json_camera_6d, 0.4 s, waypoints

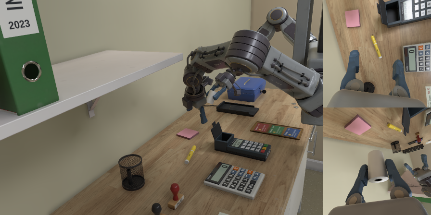R 227 -54 1236, -67 72 -14, 46 27 -84, 34. L 129 24 1020, 15 72 68, 53 52 -67, 72. Base. Camera 603, -8 -93 -36
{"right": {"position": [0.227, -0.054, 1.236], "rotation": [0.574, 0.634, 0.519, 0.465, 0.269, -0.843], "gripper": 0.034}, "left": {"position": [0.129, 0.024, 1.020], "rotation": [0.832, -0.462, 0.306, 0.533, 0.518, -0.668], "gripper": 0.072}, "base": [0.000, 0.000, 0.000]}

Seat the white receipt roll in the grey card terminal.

{"right": {"position": [0.240, -0.058, 1.211], "rotation": [0.486, 0.680, 0.549, 0.535, 0.265, -0.802], "gripper": 0.028}, "left": {"position": [0.163, -0.041, 1.111], "rotation": [0.800, -0.096, -0.592, -0.221, 0.871, -0.439], "gripper": 0.072}, "base": [0.000, 0.000, 0.000]}
